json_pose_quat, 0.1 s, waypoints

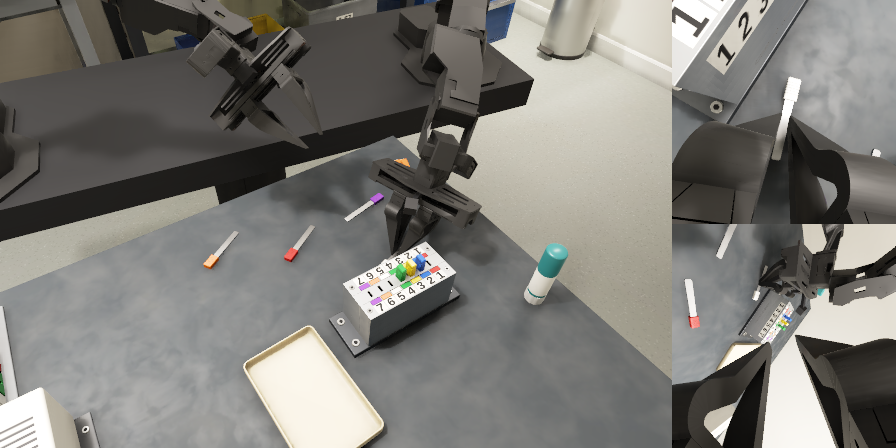R 403 23 162, 78 40 -48, 1 77 64, 24. L 506 115 12, 20 -37 -91, -89 -46 0, 7. Camera 878 -126 534, -63 25 -74, 37 93 -1
{"right": {"position": [0.403, 0.023, 0.162], "rotation": [0.406, 0.150, 0.848, 0.306], "gripper": 0.024}, "left": {"position": [0.506, 0.115, 0.012], "rotation": [0.110, 0.835, -0.506, 0.184], "gripper": 0.007}}

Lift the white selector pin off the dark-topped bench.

{"right": {"position": [0.403, 0.023, 0.161], "rotation": [0.406, 0.150, 0.848, 0.307]}, "left": {"position": [0.504, 0.116, 0.012], "rotation": [0.106, 0.836, -0.507, 0.179], "gripper": 0.000}}
